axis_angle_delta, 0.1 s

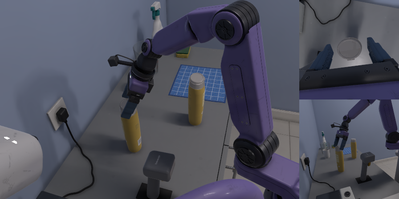R 468 255 214, 18 41 -89, 92 -40 0, 84. Camera -153 422 780, 70 -28 -66, -43 -90 -8

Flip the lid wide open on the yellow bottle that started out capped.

position: 0.0 -0.6 1.8; rotation: -0.54 -0.48 0.69 1.4
